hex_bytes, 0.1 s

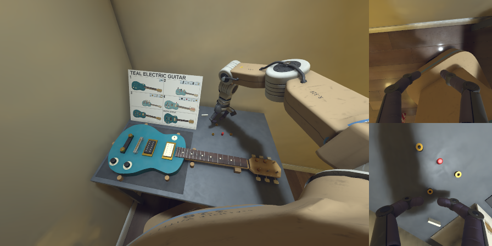R 199 545 494, 0 100 0, -87 0 -49, 24, tips 0 -20 129, 0 20 130. L -320 917 -166, 0 100 0, 22 0 98, 40, tips 0 28 146, 0 -28 147. Base. Head -20 49. Camera 1347, 0 75 66, 100 0 0

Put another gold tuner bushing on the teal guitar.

7FF7FE809800800800CF3800800800800800800800800800800800800AED800800800800800800800800800800800
